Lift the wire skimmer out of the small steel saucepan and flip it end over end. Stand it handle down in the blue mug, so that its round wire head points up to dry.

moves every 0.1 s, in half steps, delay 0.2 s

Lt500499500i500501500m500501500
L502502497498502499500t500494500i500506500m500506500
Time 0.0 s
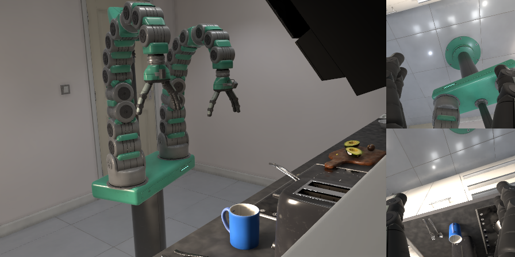C512 R470543552500600500582500557126t500425646i512574647m488574647e436472605 L531560631500600500418500443126t500575645i512426647m488426647e499480684

L506504489497506498500t500488500i500512500m500512500
L512508481495512494500t500488500i500512500m500512500
L517514470490518490500t500490500i500511500m500511500
L523518460485524486500t500493500i500511500m500511500
L527520451483530482500t500495500i500511500m500511500
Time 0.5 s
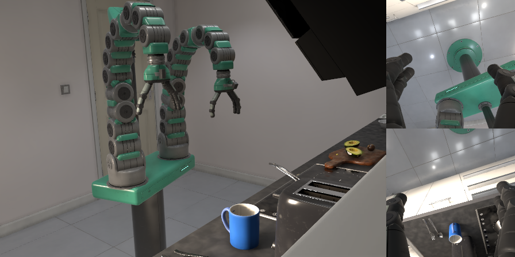C512 R470543552500600500582500557126t500425646i512574647m488574647e436472605 L533561628503600497414501448107t500563646i512439647m488439647e500481684

L532522441481536478500t500495500i500511500m500511500
L536526437478542476500t500494500i500511500m500511500
L538526433478544473500t500493500i500511500m500511500
L538524433477544470500t500492500i500505500m500505500
L537522435480544467500t500491500i500505500m500505500
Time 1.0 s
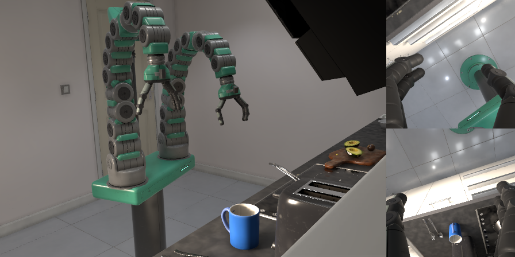C512 R470543552500600500582500557126t500425646i512574647m488574647e436472605 L542567613516596479403511476082t500554646i512455647m488455647e501484682

L536522437479542464500t500491500i500504500m500504500
L533518437481542463500t500491500
L532516439481540463500t500494499i500508499m500508499
L530516440482540461500t500499500i500501500m500501500
L529512442483538460500t500495499i500503499m500503499
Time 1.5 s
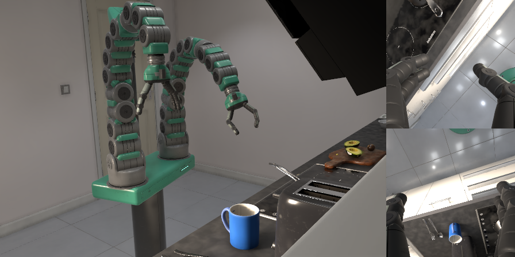C512 R470543552500600500582500557126t500425646i512574647m488574647e436472605 L552572596531584455408539509062t500541646i512462647m488462647e504489680

L525512444485536456500t500499500i500497500m500497500
L524512445485534456500i500498500m500498500
L524508448487532455500
L523506450485532454500t500501500
L519506454487528455500
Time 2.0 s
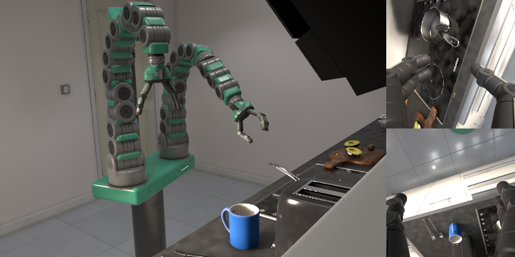C512 R470543552500600500582500557126t500425646i512574647m488574647e436472605 L559575580541564435436571529058t500538645i512463646m488463646e506497674

L516504459487524458500e460542440
L514504465489520464500e459544441
L511504473492518471500
L509504482493512477500
L507502488495508484500
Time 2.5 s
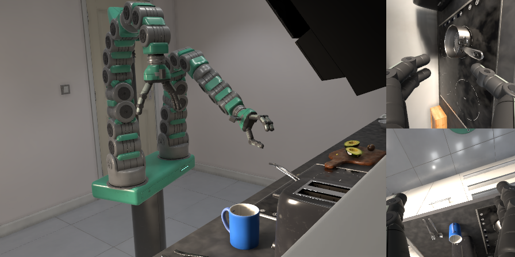C512 R470543552500600500582500557126t500425646i512574647m488574647e436472605 L564575569544542420472591532059t500539645i512463646m488463646e499506661

L503502492497504490500
hold
hold
hold
hold
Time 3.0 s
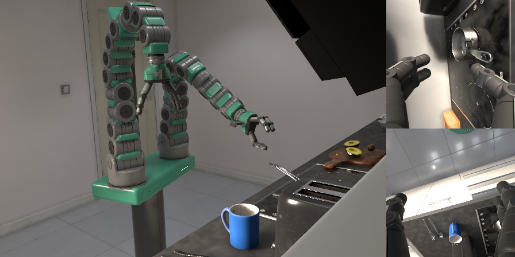C512 R470543552500600500582500557126t500425646i512574647m488574647e436472605 L565576566544535417484594531059t500539645i512463646m488463646e495512654

L498504493500498500500t500497500i500503500m500503500
L493508482500492500500t500491500i500509500m500509500
L487516470500486500500t500488500i500512500m500512500
L483524460500482500500t500497500i500503500m500503500
L484538455500478500500t500486497i500511498m500511498
L493548457500476500500t500496500i500504500m500504500
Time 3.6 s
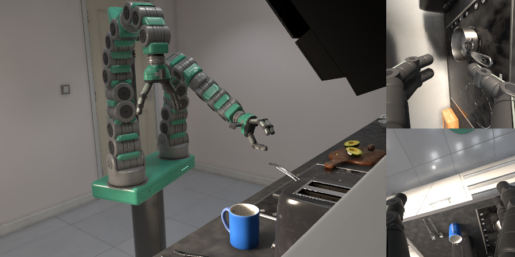C512 R470543552500600500582500557126t500425646i512574647m488574647e436472605 L564577563548535420482594530045t500532646i512469647m488469647e490515650

L502550461500480500500t500491498i500507499m500507499
L512552471500484500500t500482494i500515496m500515496
L518540473500490500500t500502501i500499501m500499501
L523532477501494498500
L524524475e526530482
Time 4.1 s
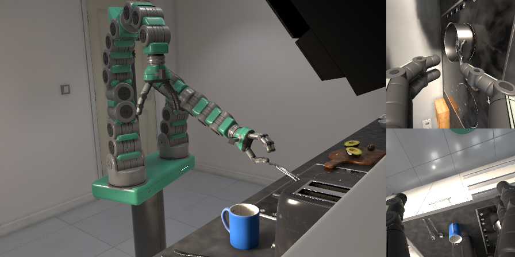C512 R470543552500600500582500557126t500425646i512574647m488574647e436472605 L564589553562535429476594526021t500518643i512480645m488480645e476534635

L525520474e535518484
L527516478e537514488
L522510481t500501500e530512490
L515506486e522508494
L512506491e516504495
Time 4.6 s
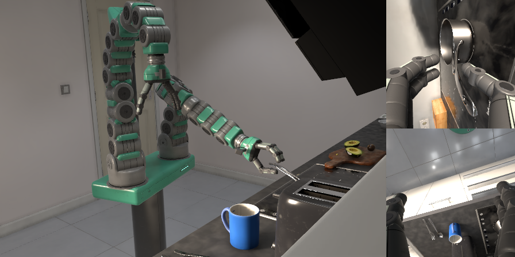C512 R470543552500600500582500557126t500425646i512574647m488574647e436472605 L570596546564535432476594526032t500525646i512476647m488476647e483542631

Le510500497
L501500498499500502500
hold
hold
R507502500503506500500t500503500i500498500m500498500 Lt500497500i500503500m500503500
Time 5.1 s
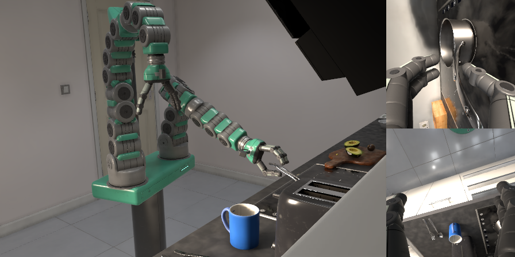C512 R470543552500600500582500557126t500425646i512574647m488574647e436472605 L573597544564535431476594526032t500525645i512476647m488476647e486543630

R516506499507512498500t500508500i500492500m500492500 Lt500495500i500506500m500506500
R528510496511520496500t500512500i500488500m500488500 Lt500495500
R538514493515530494500t500511500i500489500m500489500 Lt500495500i500506500m500506500
R549518495523540493500t500508499i500490499m500490499 Lt500495500i500506500m500506500
R559520495528548493500t500506500i500489500m500489500 Lt500495500i500506500m500506500
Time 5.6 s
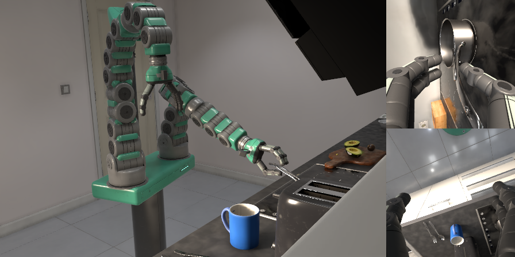C512 R473544552502600504587497550116t500433646i512566647m488566647e438473602 L573597544564535431476594525024t500521645i512480647m488480647e486543630

R569522492532556494500t500505500i500489500m500489500 Lt500495500i500506500m500506500
R573524490535562494500t500506500i500488500m500488500 Lt500495500i500506500m500506500
R574522491539564495500t500507500i500489500m500489500 Lt500495500i500506500m500506500
R574522491541562499500t500508500i500489500m500489500 Lt500495500i500506500m500506500
R572518492543560503500t500508500i500490500m500490500 Lt500495500i500506500m500506500
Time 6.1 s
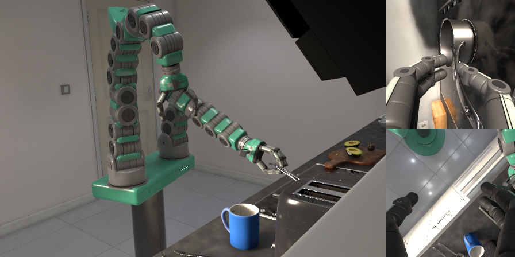C512 R490549551513596526599485504088t500444646i512549647m488549647e445477584 L573597544564535431476594525009t500514645i512488647m488488647e486543630

R571518489545560507500t500509500i500495500m500495500 Lt500495500
R570516488547558508500t500509500i500496500m500496500 Lt500499500i500502499m500502499
R567514488547556511500t500509500 Lt500496498i500504498m500504498
R565514487548554513500t500499500i500497500m500497500 L500492500t500492495i500507496m500507496
R564512486551554516500t500503499i500495499m500495499 L499482502t500489494i500508496m500508496
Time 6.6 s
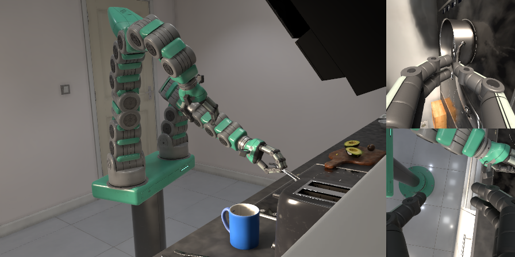C512 R509553549530581550585500448064t500456646i512537647m488537647e451487564 L573597544564535431476594525000t500509646i512494647m488494647e486543630

R563512483554552518500t500501500i500499500m500499500 L498468503t500491495
R560512483554548521500t500506499i500498499m500498499 L496454505t500491496
R559510482554546521500t500503500i500502500m500502500 L494432508
R557512481556544522500 L490416510
R554510478557542523500 L491400516503500502500
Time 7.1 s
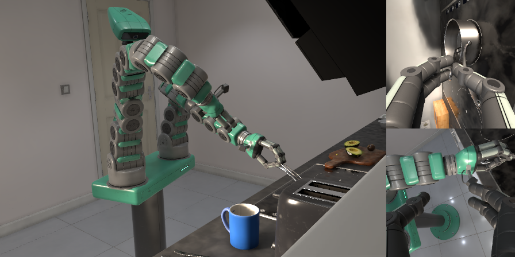C512 R525556546544563564554538425056t500461645i512534646m488534646e456499547 L572592545564535431476594525000t500507644i512496646m488496646e486537631

R553510477559538525500 L494392521508502506500
R552510474559536525500 L502392524513504512500
R552510474559534525500 L506392525518506519500e560392560
R551510473561532526500 L514392528521508521500e570404560
R547512471562530527500 L515388529521512521500e573418556
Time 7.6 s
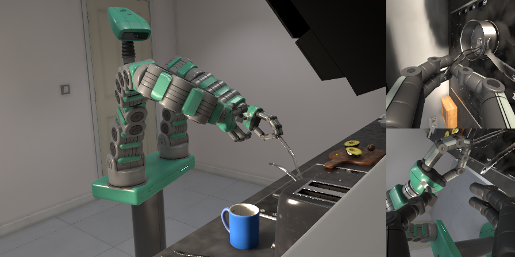C512 R540558541558539572515582444055t500463645i512535646m488535646e460514534 L570568549561540432473592529000t500507644i512496646m488496646e490512641

R547512468564526528500 L520396533516514519500e575438554
R545510467565524527500 L517402530507518518500e570454553
R541512469562522524500 L517414528495524514500e568466562
R536512472556520522500 L515422526484528508500e565478570
R531510476547516518500 L513436525479526504500e561490569
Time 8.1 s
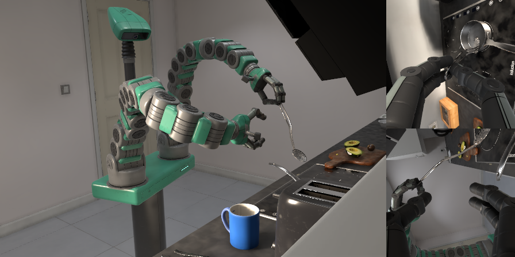C512 R554560533569515570482598497055t500463645i512535646m488535646e465528525 L573540557546560434461580546000t500507644i512496646m488496646e508493656

R524506478536512515500 L511446518480522503500
R516504485526510509500 L508460513484516501500
R512502491518506506500 L506472509489512502500
R505502496509504504500 L504484505
R503502500
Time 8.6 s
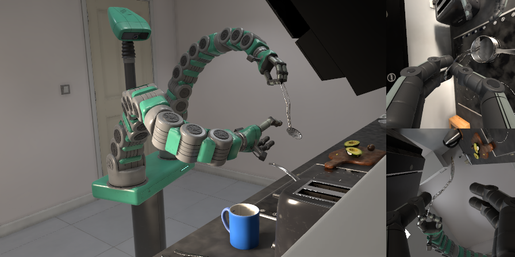C512 R563562526578499562468585543055t500463645i512535646m488535646e467536523 L576522563525551418467584543000t500507644i512496646m488496646e522490672

L500496500498500499500
hold
hold
R506500502t500502500i500498500m500498500
R511500506498498499500t500505500i500495500m500495500
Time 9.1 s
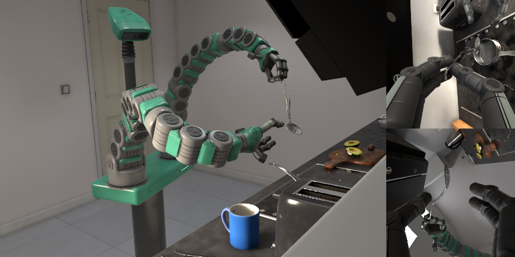C512 R563563526579498561467582546055t500463645i512535646m488535646e467537523 L576520563523549416468585541000t500507644i512496646m488496646e524491674

R520502510
R527502511497498498500t500505500i500495500m500495500
R535500514497498498500t500505500i500495500m500495500
R538500519497498498500t500505500i500495500m500495500
R539500522t500505500i500495500m500495500
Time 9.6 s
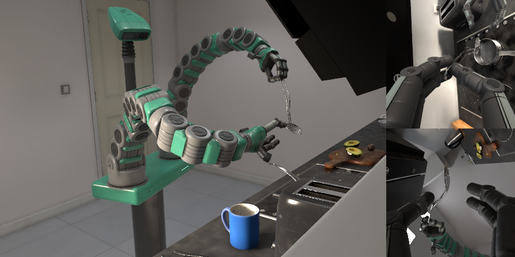C512 R566563527579498562467583545047t500467645i512531646m488531646e471537523 L576520563523549416468585541000t500507644i512496646m488496646e524491674

R536500522498498499500t500505500i500495500m500495500
R531500521t500505500i500495500m500495500
R526500519t500505500i500496500m500496500
R518500513t500505500i500496500m500496500
R512500511t500505500i500496500m500496500 Lt500493497i500508496
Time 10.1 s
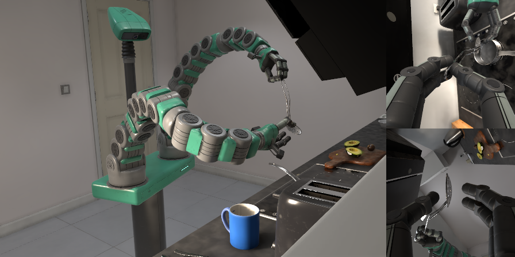C512 R577563533577498564467584543031t500475645i512523646m488523646e479538526 L576520563523549416468585541000t500507644i512496646m488496646e524491674

Rt500505500i500496500m500496500
Rt500505500i500496500m500496500
Rt500505500i500496500m500496500
Rt500505500i500496500m500496500
Rt500505500i500496500m500496500
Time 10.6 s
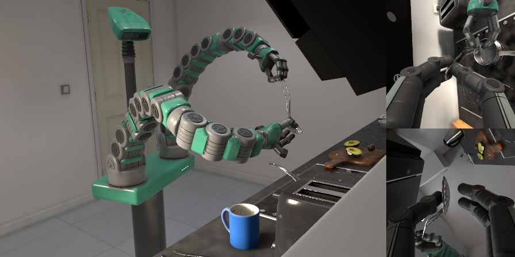C512 R579563535577498563467584543018t500483645i512518646m488518646e481538528 L576520563523549416468585541000t500507644i512496646m488496646e524491674

Rt500505500i500496500m500496500
Rt500505500i500496500m500496500
Rt500505500i500495500m500495500
Rt500505500i500495500m500495500
Rt500503500i500495500m500495500
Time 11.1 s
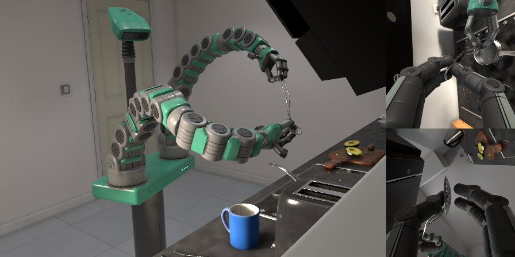C512 R579563535577498563467584543006t500490645i512513646m488513646e481538528 L576520563523549416468585541000t500507644i512496646m488496646e524491674

Rt500501500i500498500m500495500 Lt500494498i500506498m500506498
Rt500503498i500498499m500498499 Lt500498499i500502499m500502499
Rt500510495i500494497m500495497 Lt500501500i500499500m500499500
Rt500515492i500489495m500491495 Lt500501500
Rt500515492i500488495m500489495 Lt500502500i500498500m500498500
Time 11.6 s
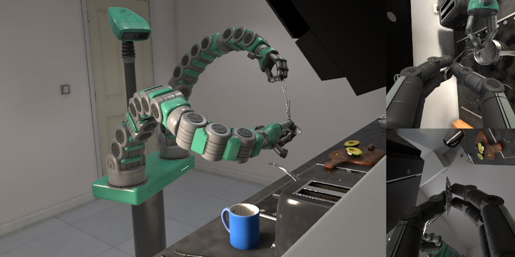C512 R579563535577498563467584543000t500493646i512509647m488507647e481538528 L576520563523549416468585541000t500507645i512495647m488496646e524491674

Ri500488495 Lt500502500i500498500m500498500
Lt500506500i500493500m500493500
Lt500514500i500487500m500487500
Li500488500m500488500
Lt500508501
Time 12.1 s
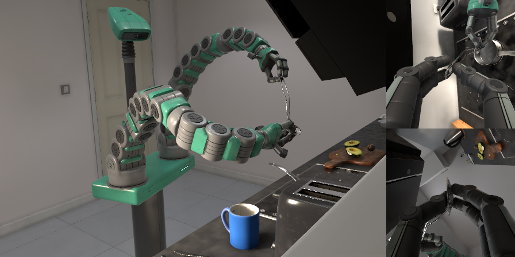C512 R579563535577498563467584543000t500495645i512508646m488507646e481538528 L576520563523549416468585541002t500511645i512492647m488492647e524491674

Lt500501501
hold
Lt500499500m500499500
L499494504
R498498499 L499488512
R495496494496502499500 L497478520
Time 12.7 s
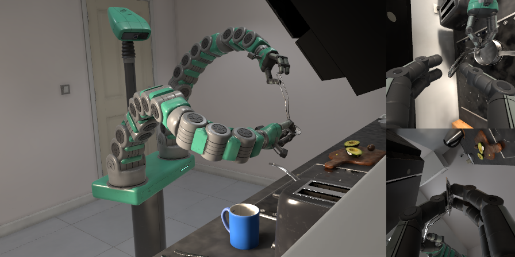C512 R579563535577498563467584543000t500495645i512507646m488507646e481538528 L576520563523549416468585541024t500521646i512480647m488480647e524491674

R489492484489504502500 L493470530
R481488473480504503500 L485466544
R471482463473506502500 L479466554
R460476450465508503500 L473470565
R453470442458508506500 L468474571
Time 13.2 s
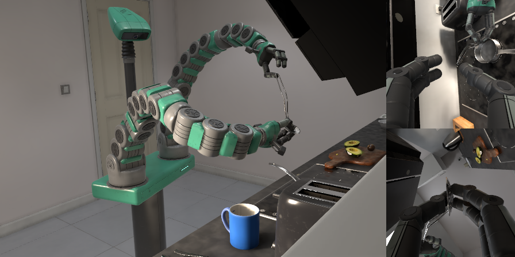C512 R577561532578503562467587537000t500495645i512507646m488507646e478535528 L575514570523549416468586541024t500521645i512480647m488480647e521487680

R445466431451510505500 L471482568
R441464423444512505500 L474482558
R438466420441514505500 L480488543
R439470421442514507500 L488494526
R438470423442512507500 L495496514
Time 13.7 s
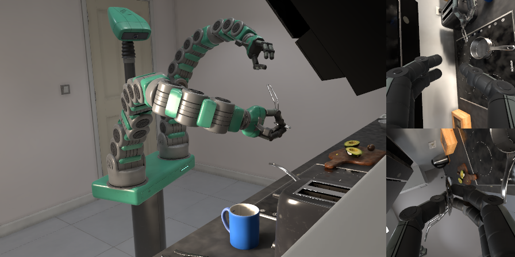C512 R564554515583529549466594502000t500495645i512507646m488507646e467521528 L567507587523548416468586540024t500521645i512480647m488480647e514481697

R438470423441512505500
R438472420441514505500
R438478423442514507500
R438480423442512507500
R440482424442512507500m500488494e475464536
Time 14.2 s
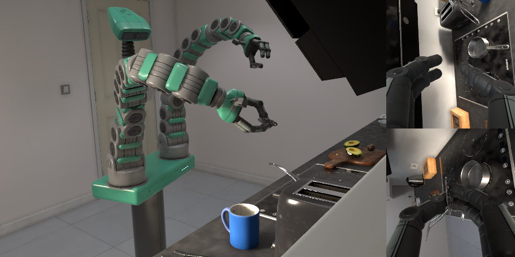C512 R550547495585549521461584462000t500495645i512507646m488507646e455508534 L566506591523549416468585541024t500521645i512480647m488480647e513480700

R439486421441514505500
R436492422442514507500
R440488424441512505500 L500500500
R440490424442514507500
R446498429445514506500
